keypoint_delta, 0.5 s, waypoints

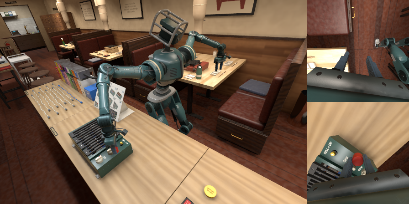R -279 664 576, 0 100 -1, 12 -1 -99, 31. L 590 592 1435, 0 100 1, -85 0 -52, 52. Base. Camera 814, -5 54 84, 100 9 0

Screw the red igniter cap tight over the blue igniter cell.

R508499567470499471533499530 L500500500 B500500500
